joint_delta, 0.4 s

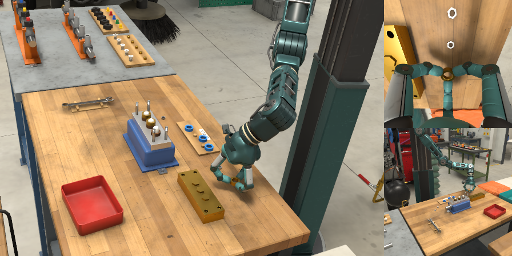R joints -71 31 53 -41 -81 -91, 303 422 26, 1 0 -100, -98 22 -1, 21, tips 0 -19 135, 16 9 136, -16 9 136. Torso joints 837. Base. Camera 582 1321 807, -14 -82 -55, -99 10 9

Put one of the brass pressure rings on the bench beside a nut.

R487535373489563573485t500505497i493494495m507494495 B500500500
